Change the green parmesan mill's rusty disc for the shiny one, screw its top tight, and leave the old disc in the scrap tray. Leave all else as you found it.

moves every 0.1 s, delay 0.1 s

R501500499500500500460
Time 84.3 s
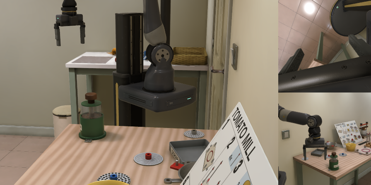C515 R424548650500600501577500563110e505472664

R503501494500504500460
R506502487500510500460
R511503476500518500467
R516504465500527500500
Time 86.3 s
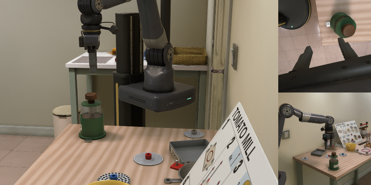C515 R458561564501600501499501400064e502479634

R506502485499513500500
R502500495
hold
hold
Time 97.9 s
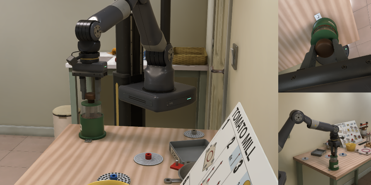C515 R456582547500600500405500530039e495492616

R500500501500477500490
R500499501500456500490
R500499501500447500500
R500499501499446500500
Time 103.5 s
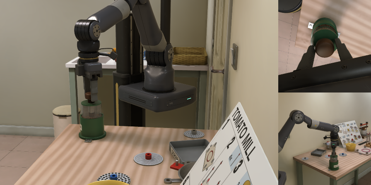C515 R456582547501600500538500407050e495492615

R501499500500554500500
R501499501500555500500
R500499501500555500500
R500499501500555500500
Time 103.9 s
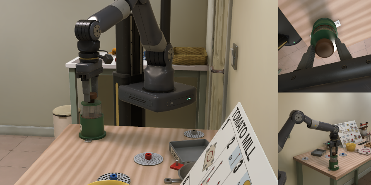C515 R457582547500600500457500410050e495492615

R500500501500555500500
R501500501500554500500
R501499500500554500500
R500499500500555500500
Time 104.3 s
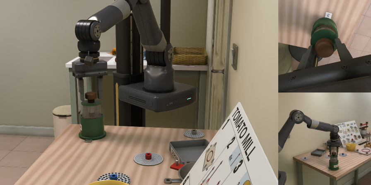C515 R456582547500600500404500471050e495492616

R500499501500551500500
R500499501500531500500
R501499500500511500500
R501500500
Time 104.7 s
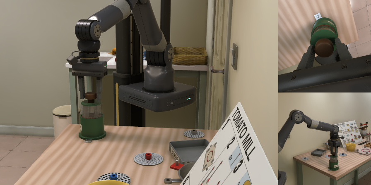C515 R456582547499600500405499530050e495492616

R501500501500499500460
R500500501500499500460
R500499501500500500460
R500499501500500500490
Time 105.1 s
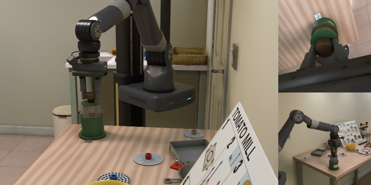C515 R456582547499600500405500530039e495492616

R500499501500496500490
R500499501500477500490
R500499500499456500500
R500499500499447500500
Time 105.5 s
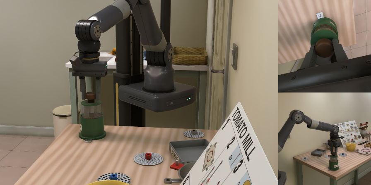C515 R456582547500600500400500506039e495492616

R500499500499446500500
R500499500499445500500
R500499500499446500500
R500499501499445500500
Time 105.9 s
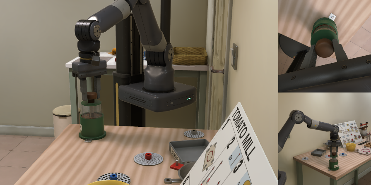C515 R456582547500600500428500431039e495492615

R500499501499445500500
R500499501499445500500
R501499501499444500500
R501499501499445500500
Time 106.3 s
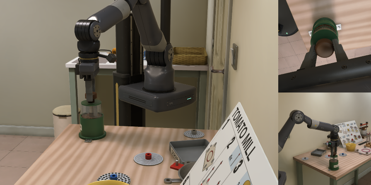C515 R456582547500600500493500400039e495492615

R501499501499445499500
R500499501499445499500
R500499501499445499500
R500499501499445499500
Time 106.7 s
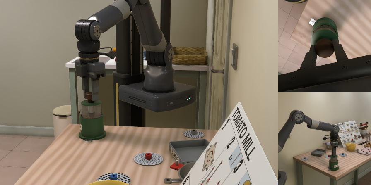C515 R456582547500600501577501436039e495492615

R501499501499445499500
R500499501499445499500
R500499501499446499500
R500499501499445499500
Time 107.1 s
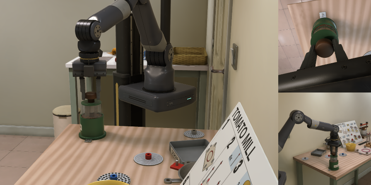C515 R456582547499600501599501513039e495492615

R500499501500445499500
R500498501500445499500
R500498501500446499500
R500498501500446499500
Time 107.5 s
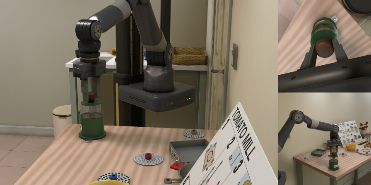C515 R456582547499600501557500582039e496492615

R500497501500445499500
R500497501500445500500
R500496501500445500500
R500496501500445500500
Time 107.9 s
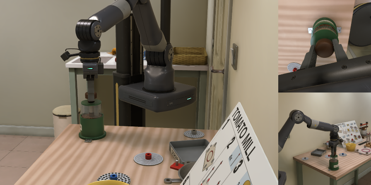C515 R456582547499600500477500597039e496492616

R500495501500449500500
R500495501500468500500
hold
hold
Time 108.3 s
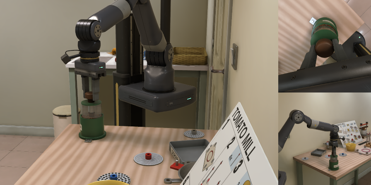C515 R456582547499600500427499568039e496491616

hold
R500495501500500500511
hold
hold
hold
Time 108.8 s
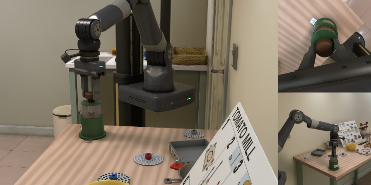C515 R456580547499600500426500567049e496491616

R501502501500512500500
R501501501500534500500
R501500501500550500500
R501500501501555499500
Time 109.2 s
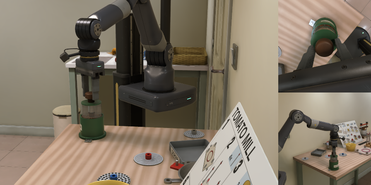C515 R456581547499600500444500583050e496491616

R501500501501555499500
R500500500500554500500
R500499500500554500500
R501499501500555500500
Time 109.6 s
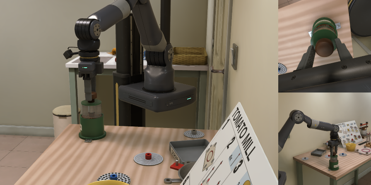C515 R456581547500600501514499599050e495492616

R501500501500555500500
R501500501500555500500
R500500501501555500500
R500499500501555499500
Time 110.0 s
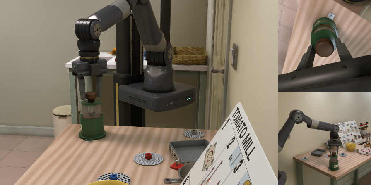C515 R457581547500600500583500556050e495492616

R501500500500555500500
R501500501500555500500
R501499501500555500500
R500499501500555500500
